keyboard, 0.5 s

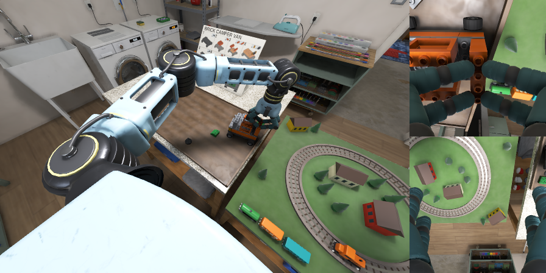R 444 106 194, 0 100 0, -76 0 65, 112, tips 19 -66 131, 19 66 131, -19 66 131, -19 -66 131. L 228 429 380, -2 100 -4, 89 0 -45, 6, tips 19 11 108, 19 -11 108, -19 -11 108, -19 11 108. Base. Head 40 53. Camera 1407, 0 80 61, 100 0 0

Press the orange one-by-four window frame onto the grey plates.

L> a1 f1 s1 i3 l2 x6
